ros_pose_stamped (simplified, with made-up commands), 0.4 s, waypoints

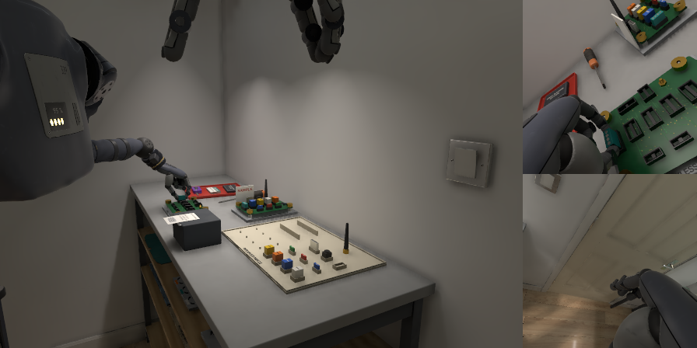R 398 -274 453, 0 0 -100, 100 0 0, 96, tips 15 -12 123, 21 106 124, 4 106 125, -13 107 122, -28 104 102. L 162 722 46, 3 1 -100, -93 -38 -3, 3, tips 15 -42 119, 14 -75 124, 7 -45 63, -11 -43 56, -22 -42 51. Base. Camera 389 -574 414, 6 97 -21, 100 -6 0
right_pose: {position: {x: 0.3981, y: -0.2740, z: 0.4531}, orientation: {x: -0.707, y: -0.707, z: -0.002, w: 0.001}}
right_gripper: {position: 0.0960}
right_thumb: {thumb_x: 0.0150, thumb_y: -0.0121, thumb_z: 0.1231}
right_index: {index_x: 0.0211, index_y: 0.1056, index_z: 0.1242}
right_middle: {middle_x: 0.0040, middle_y: 0.1063, middle_z: 0.1253}
right_ring: {ring_x: -0.0125, ring_y: 0.1067, ring_z: 0.1216}
right_little: {little_x: -0.0281, little_y: 0.1044, little_z: 0.1022}
left_pose: {position: {x: 0.1617, y: 0.7220, z: 0.0464}, orientation: {x: -0.830, y: 0.558, z: -0.012, w: 0.012}}
left_gripper: {position: 0.0032}
left_thumb: {thumb_x: 0.0145, thumb_y: -0.0418, thumb_z: 0.1194}
left_index: {index_x: 0.0141, index_y: -0.0752, index_z: 0.1238}
left_middle: {middle_x: 0.0068, middle_y: -0.0446, middle_z: 0.0628}
left_ring: {ring_x: -0.0105, ring_y: -0.0426, ring_z: 0.0556}
left_little: {little_x: -0.0220, little_y: -0.0421, little_z: 0.0510}
base: {forward: 0.0000, left: 0.0000, turn_left: 0.000}

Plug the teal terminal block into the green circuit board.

right_pose: {position: {x: 0.3997, y: -0.2700, z: 0.4536}, orientation: {x: -0.707, y: -0.707, z: 0.000, w: 0.000}}
left_pose: {position: {x: 0.1597, y: 0.7217, z: 0.0295}, orientation: {x: -0.830, y: 0.557, z: -0.008, w: 0.002}}
left_gripper: {position: 0.0000}
left_thumb: {thumb_x: 0.0218, thumb_y: -0.0773, thumb_z: 0.0960}
left_index: {index_x: 0.0264, index_y: -0.0165, index_z: 0.0917}
left_middle: {middle_x: 0.0068, middle_y: -0.0444, middle_z: 0.0633}
left_ring: {ring_x: -0.0108, ring_y: -0.0429, ring_z: 0.0553}
left_little: {little_x: -0.0216, little_y: -0.0420, little_z: 0.0510}
